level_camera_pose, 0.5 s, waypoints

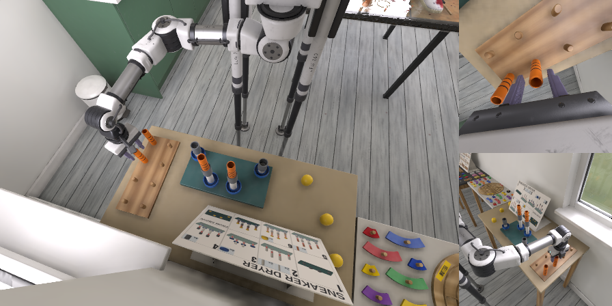R -406 715 358, 0 100 0, -51 0 -86, 47. Base. Camera 815, -5 90 43, 100 6 0
R399679340500600500449500414047 B500500500

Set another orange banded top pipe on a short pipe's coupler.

R399685340500600500449499414029
